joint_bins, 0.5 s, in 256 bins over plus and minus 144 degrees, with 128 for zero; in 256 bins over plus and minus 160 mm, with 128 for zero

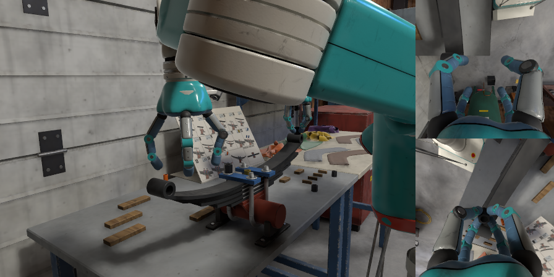R joints 83 55 -56 121 -78 100 -74, 362 -169 239, -1 0 -100, 93 -37 -1, 14, tips 0 -15 123, 14 0 123, 0 13 123, -15 0 123. L joints 70 89 -49 118 -74 99 -93, 375 367 259, -1 -1 -100, -78 -63 1, 77, tips 0 45 123, 45 0 123, 0 -45 123, -45 0 123. Torso joints 430. Base. Camera 77 765 381, 53 -83 -17, -84 -54 -3

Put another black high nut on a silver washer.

134 106 122 111 122 126 89 0 128 128 128 128 128 127 128 128 128 128 127 128 128 128 127 128 128 127 128 155 128 128 128 128 128 128 128 128 128 128 128 128 130 128 128 128
